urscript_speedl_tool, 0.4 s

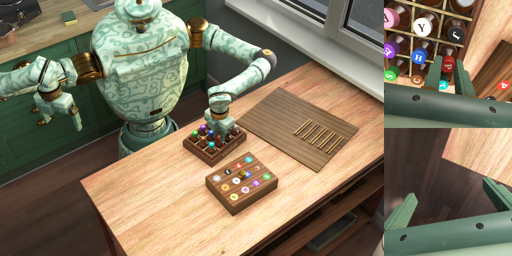R -457 908 946, 0 100 1, 94 0 -34, 110. L 59 1147 1090, 0 100 1, 70 0 -71, 21. Base. Camera 1237, -3 71 71, 100 4 0

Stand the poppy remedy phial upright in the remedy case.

speedl(in_tool([0.000, 0.000, 0.000, 0.00, 0.00, 0.00]), a=5) # right
rq_move(0) # right
speedl(in_tool([0.001, -0.002, 0.018, 0.00, 0.00, 0.00]), a=5) # left
rq_move(172) # left
set_base([0.000, 0.000, 0.000])
